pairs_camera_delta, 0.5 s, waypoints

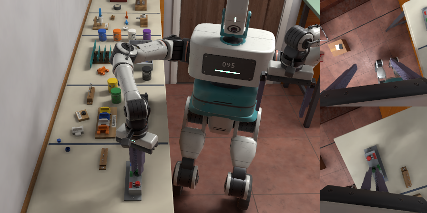R -78 215 1275, -2 79 61, -89 -29 35, 13. L 393 10 1221, -2 79 61, -97 -16 18, 128. Base. Camera 1008, 2 -79 -61

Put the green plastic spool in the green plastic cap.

R: position x=+0 y=+3 z=+2 rotation rx=+0.1 ry=+0.0 rz=+0.0 grip=+11 | L: position x=+0 y=+0 z=+0
